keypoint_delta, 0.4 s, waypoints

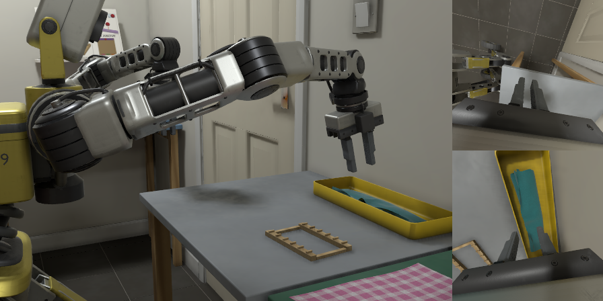R 284 232 1007, 21 97 9, 90 -23 38, 38. L -154 196 1255, 0 100 0, 91 0 41, 14. Base. Camera 347, 0 20 98, 100 1 0

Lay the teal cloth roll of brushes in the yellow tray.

R478468491499501500499501500 L500500500 B500500500
